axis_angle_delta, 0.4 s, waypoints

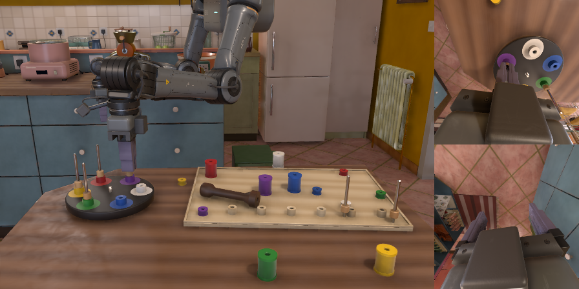R 496 -262 838, 0 0 -100, 0 -100 0, 94. L 446 577 921, 0 0 -100, 37 93 0, 5. Base. Camera 484 1438 1247, -26 -91 -31, -96 28 -1

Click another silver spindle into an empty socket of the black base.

right position: 0.1 0.1 0.0
left position: 0.0 0.0 0.0; rotation: 0.82 -0.56 0.09 0.1; gripper: 2.0
base: 0.0 0.0 0.0
